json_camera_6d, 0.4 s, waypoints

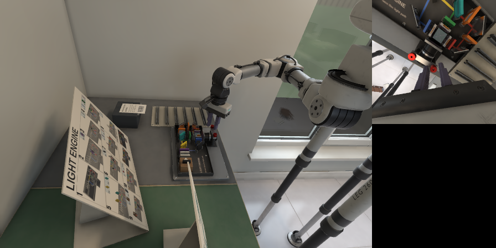R 117 5 855, -10 80 60, -79 -43 44, 24. Base. Camera 1389, 10 -79 -60
{"arm": {"position": [0.117, 0.005, 0.855], "rotation": [-0.607, 0.428, -0.670, -0.788, -0.429, 0.441], "gripper": 0.024}, "base": [0.000, 0.000, 0.000]}

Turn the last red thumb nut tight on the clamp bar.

{"arm": {"position": [0.117, 0.005, 0.855], "rotation": [0.274, 0.602, -0.750, -0.957, 0.090, -0.277], "gripper": 0.024}, "base": [0.000, 0.000, 0.000]}
